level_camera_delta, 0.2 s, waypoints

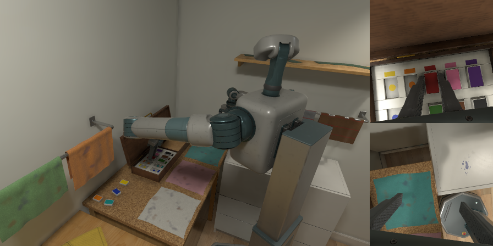R 337 695 1354, 0 100 0, 75 0 -66, 128. L -186 844 1186, -24 97 10, 40 0 92, 29. Base. Camera 910, 2 44 90, 100 -4 0

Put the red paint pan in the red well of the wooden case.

R500500500500500500500 L500502500500500500497 B500500500
